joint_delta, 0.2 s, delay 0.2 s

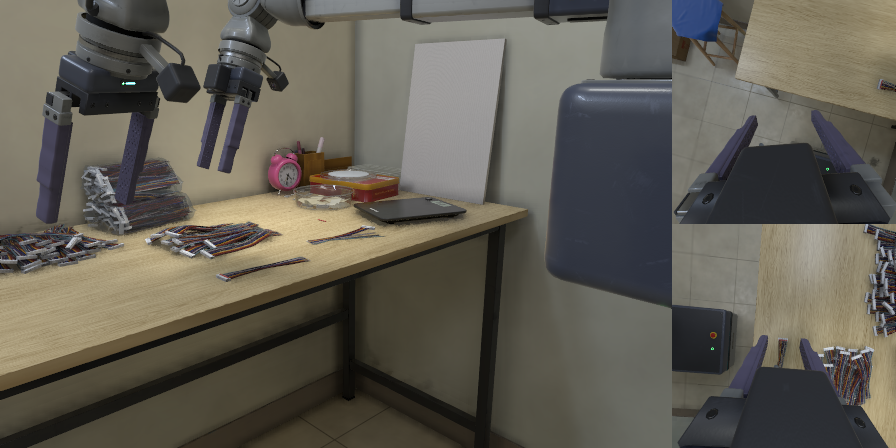R joints -17 138 126 19 -84 -74, 686 106 925, 0 34 -94, 100 0 0, 47. L joints 20 2 17 0 -68 0, 528 345 928, 35 13 -93, 34 -94 0, 80. Torso joints 659. Camera -26 539 1040, 70 -67 -25, -69 -72 0

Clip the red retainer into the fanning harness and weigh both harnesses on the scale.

R497501501491498504500 L501502502500491499500 T452
